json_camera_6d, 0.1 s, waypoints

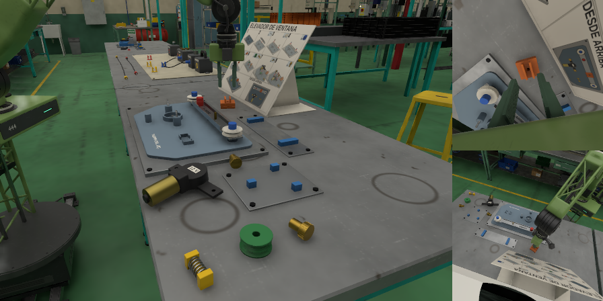R 3 -218 1014, 1 91 42, 100 -2 3, 36. Base. Camera 301, -1 -91 -42
{"arm": {"position": [0.003, -0.218, 1.014], "rotation": [-0.032, -0.419, 0.908, 0.999, -0.019, 0.027], "gripper": 0.036}, "base": [0.000, 0.000, 0.000]}

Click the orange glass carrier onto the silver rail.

{"arm": {"position": [0.004, -0.201, 1.022], "rotation": [-0.048, -0.421, 0.906, 0.999, -0.029, 0.040], "gripper": 0.036}, "base": [0.001, 0.000, 0.000]}
